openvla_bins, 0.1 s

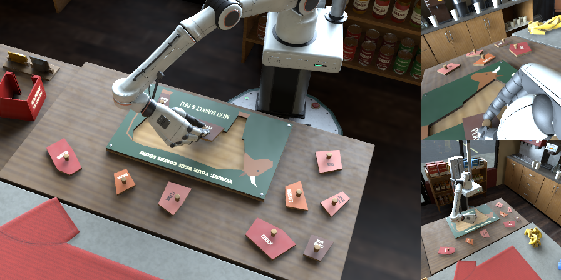R -25 -38 1862, 66 14 74, 48 68 -56, 3, tips 22 48 176, 23 81 179, 9 64 89, -14 61 79, -31 59 72. Base. Camera 1487, 1 -63 -78

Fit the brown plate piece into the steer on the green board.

128 129 129 128 128 128 0 128 128 128 128 128 128 128 128 128 128 128 128 128 128 128 128 128 128
